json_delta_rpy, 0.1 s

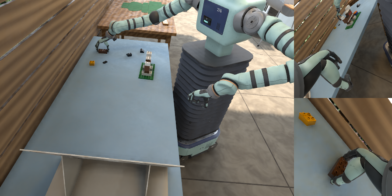R 571 -515 758, 0 0 -100, 91 -42 0, 62, tips 13 2 105, 18 78 106, 3 76 106. L 347 299 833, 0 0 -100, -58 82 0, 26, tips 14 -13 91, 13 -66 91, 5 -36 62. Base. Camera 921 790 1448, -39 -66 -65, -89 44 9

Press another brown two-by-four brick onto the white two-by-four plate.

{"right": {"position": {"x": 0.0, "y": 0.0, "z": 5.0}, "middle": {"middle_x": -0.1, "middle_y": 1.3, "middle_z": 0.1}}}
